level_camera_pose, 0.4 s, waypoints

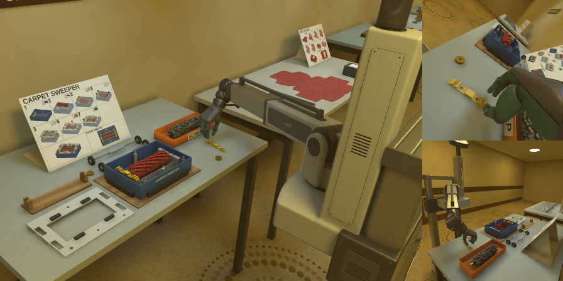R 62 872 1668, 0 100 -1, -71 0 -71, 25, tips 15 27 122, 23 67 123, 7 68 123, -9 32 78, -19 32 70. Base. Camera 912, 4 48 88, 100 -8 0
R515718667500600499429500429025t500500500i500500500m500500500r500500500l500500500 B500500500

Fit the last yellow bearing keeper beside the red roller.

R515726667500600500429500429025m500500499
